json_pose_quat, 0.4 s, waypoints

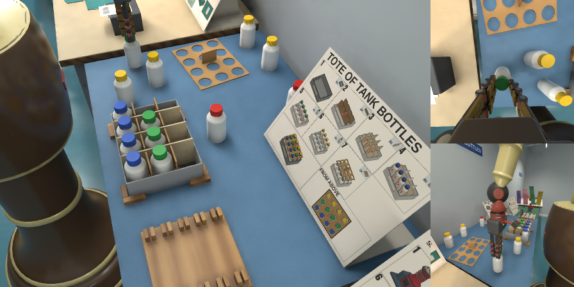R 411 228 135, 1 0 -100, 0 -100 0, 31. Base. Camera 322 -855 777, 22 63 -75, 94 -34 0
{"arm": {"position": [0.411, 0.228, 0.135], "rotation": [0.000, -1.000, 0.002, -0.004], "gripper": 0.031}, "base": [0.000, 0.000, 0.000]}

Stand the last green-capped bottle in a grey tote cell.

{"arm": {"position": [0.409, 0.199, 0.216], "gripper": 0.024}}
